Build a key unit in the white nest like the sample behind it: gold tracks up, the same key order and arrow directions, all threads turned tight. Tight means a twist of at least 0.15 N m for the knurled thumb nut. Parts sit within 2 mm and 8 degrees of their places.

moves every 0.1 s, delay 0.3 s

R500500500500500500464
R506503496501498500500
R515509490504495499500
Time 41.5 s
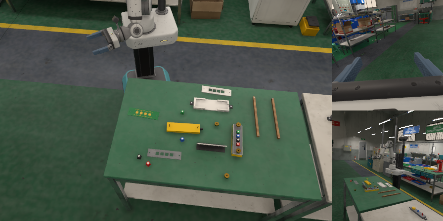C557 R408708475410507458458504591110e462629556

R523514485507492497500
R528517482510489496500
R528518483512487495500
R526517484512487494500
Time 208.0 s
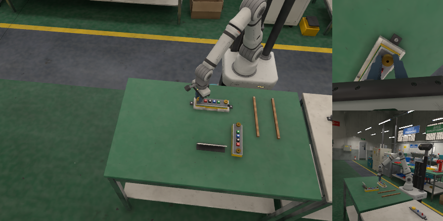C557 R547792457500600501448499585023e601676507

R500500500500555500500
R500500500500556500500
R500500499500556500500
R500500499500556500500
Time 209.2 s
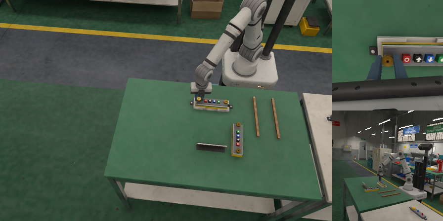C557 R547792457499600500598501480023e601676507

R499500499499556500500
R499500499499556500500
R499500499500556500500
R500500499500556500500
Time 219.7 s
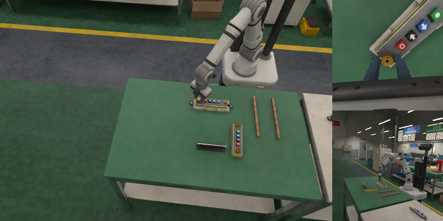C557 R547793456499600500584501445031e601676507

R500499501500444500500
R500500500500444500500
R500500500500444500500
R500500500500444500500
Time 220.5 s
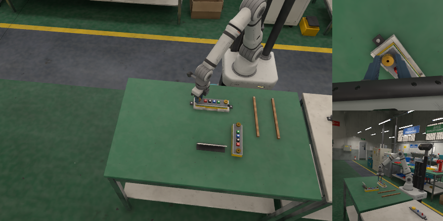C557 R547793457500600500546500589031e601676507

R500499500499448500500
R500500500500467500500
hold
R500500500
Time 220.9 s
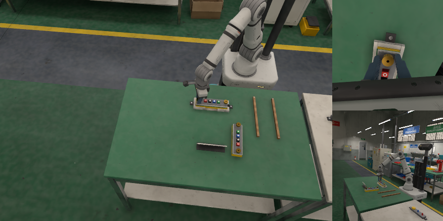C557 R547792456500600500465500594031e601676507

R500499500500500500469
hold
R500500500
hold
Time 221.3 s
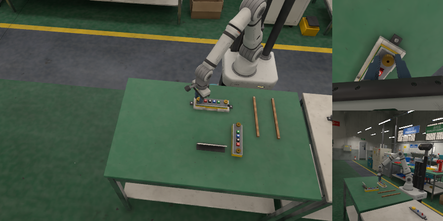C557 R547793456500600500448499585031e601676507

hold
hold
hold
hold
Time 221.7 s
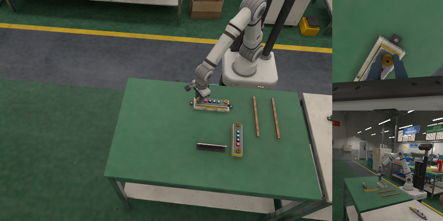C557 R547792457500600500448499585023e601676507

R500500500500523500500
R500501500500545500500
R500501500500553500500
R500501500500553500500
R500501500500554500500
R500501499500554500500
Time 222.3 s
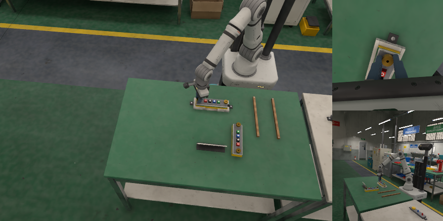C557 R546792457500600500488500599023e601676507

R500501499500554500500
R500501499500554500500
R500501499500554500500
R500501499500553500500
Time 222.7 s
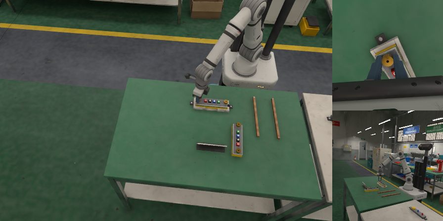C557 R547792457500600500563500578023e601676507

R500501499500553500500
R500501499500554500500
R500501499500554500500
R500501499500554500500
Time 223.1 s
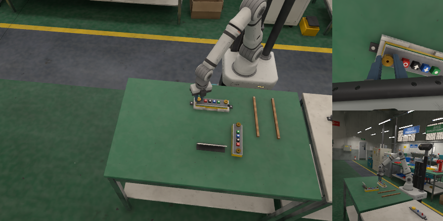C557 R547793457499600500600501509023e601676507

R499501499500554500500
R499501499500554500500
R499501499500553500500
R499501499500553500500
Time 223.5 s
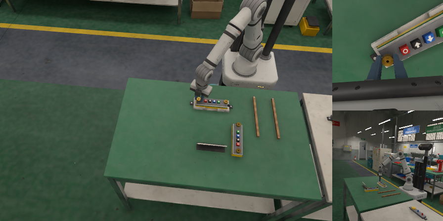C557 R547793457499600501575501434023e601676507

R499501499500554500500
R499501499500554500500
R499501500500554500500
R499501500500554500500
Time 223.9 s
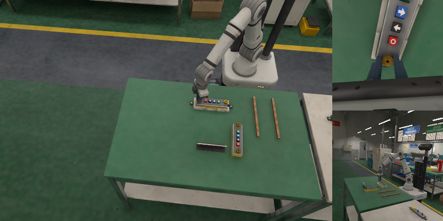C557 R547793457500600501505501400023e601676507

R499501500500554500500
R499501500500551500500
R500501500500532500500
R500500500500512500500
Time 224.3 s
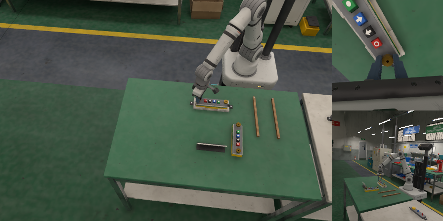C557 R547793457500600500432500427023e601676507

hold
hold
R500500500500522500500
R500500500500540500500
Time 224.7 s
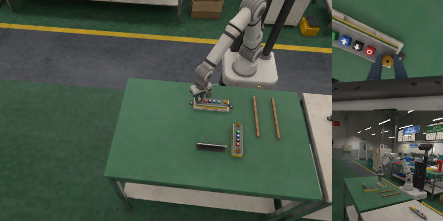C557 R547793457500600500409500458023e601676507

R500500500500531500500
hold
hold
hold
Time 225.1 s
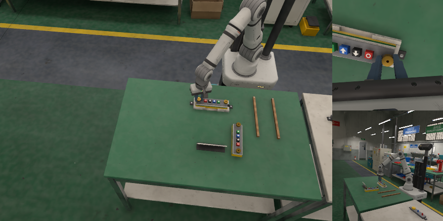C557 R547793457500600500400500491023e601676507

R500500500500523500500
R500500500500541500500
R500500500500530500500
R500500500500511500500
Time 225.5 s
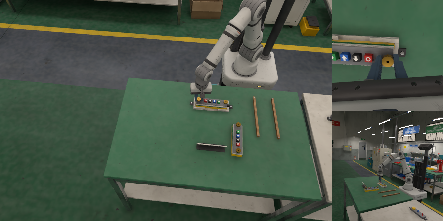C557 R547793457500600500400500499023e601676507

hold
hold
R500500500500501500510
hold
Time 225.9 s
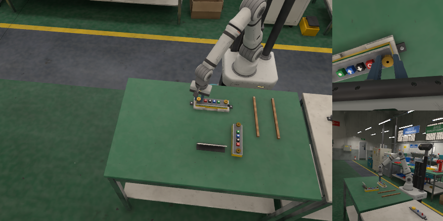C557 R547793457500600500406500534023e601676507

hold
hold
hold
hold
R500493500
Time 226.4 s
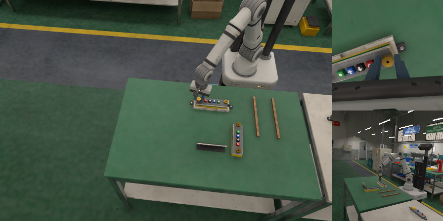C557 R547793457500600500406500535033e601676507

R501484500
R502472502
R505464505500500500540
R512461512500500500540
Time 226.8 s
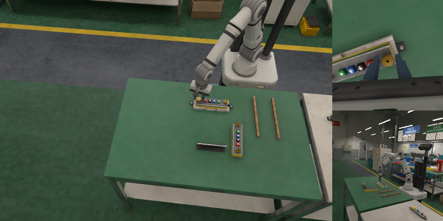C557 R547790457500600500406500535033e602675508

R521463518500500500540
R527468524500500500540
R529473527501500500536
R527479526
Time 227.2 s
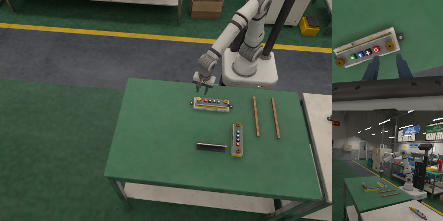C557 R552774461499600500406499535044e612671518

R524483522
R518488517500500499500
R513492511
R506496505
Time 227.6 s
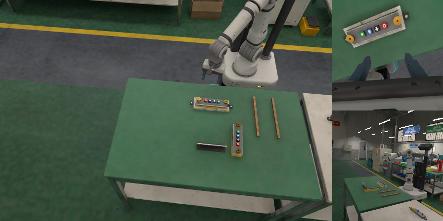C557 R563764472499600500406499535080e626668531

R502499501
hold
R500500500
hold
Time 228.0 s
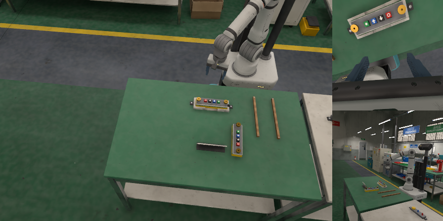C557 R567762475500600500406500535080e630668535

hold
hold
hold
hold
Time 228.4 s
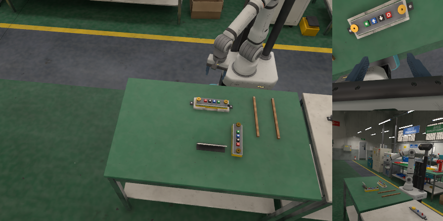C557 R567762475500600500406500535080e630668535

hold
hold
hold
hold
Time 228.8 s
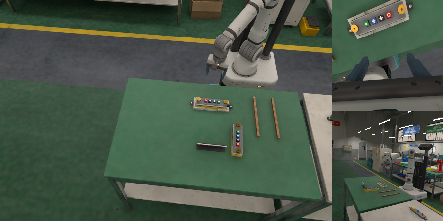C557 R567762475500600500406500535080e630668535

done
